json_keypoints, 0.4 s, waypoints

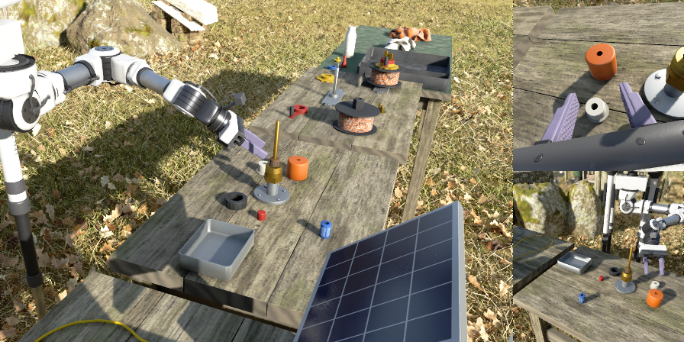R 808 164 76, 81 14 -56, 16 -99 -1, 54. Camera 865 -1024 612, -5 89 -45, 99 8 6
{"arm": {"points": [710.4, 147.1, 143.4, 802.0, 200.5, 76.0, 814.2, 127.3, 75.5]}}

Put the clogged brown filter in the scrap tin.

{"arm": {"points": [694.6, 70.4, 191.3, 786.4, 122.4, 124.8, 799.1, 55.4, 124.9]}}
